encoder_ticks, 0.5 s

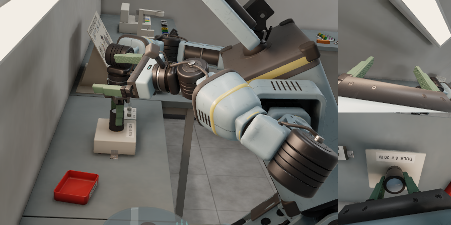R joints 121 19 -83 90 -90 97 -133, 528 -54 91, 0 0 -100, -40 92 0, 46. L joints 26 98 30 139 48 -39 -93, 502 288 355, 94 -31 -13, -24 -90 36, 110. Torso joints 349. Camera 336 1323 698, 2 -92 -38, -99 -6 9
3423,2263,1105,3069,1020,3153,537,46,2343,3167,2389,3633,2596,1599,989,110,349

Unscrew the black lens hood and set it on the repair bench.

3420,2263,1109,3069,1017,3155,150,28,2342,3167,2389,3634,2596,1599,989,110,349
